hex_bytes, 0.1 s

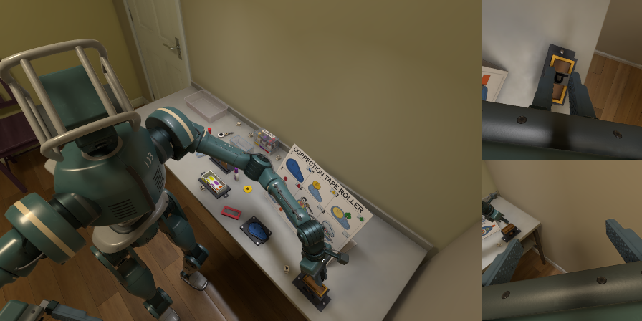R -240 467 37, 90 40 -17, -8 -22 -97, 110. L 257 884 302, 28 91 -30, -69 -2 -72, 19. Base. Camera 1020, 0 73 68, 100 0 0

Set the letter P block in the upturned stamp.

80080080080080080000081180E84680F804845E10800800800
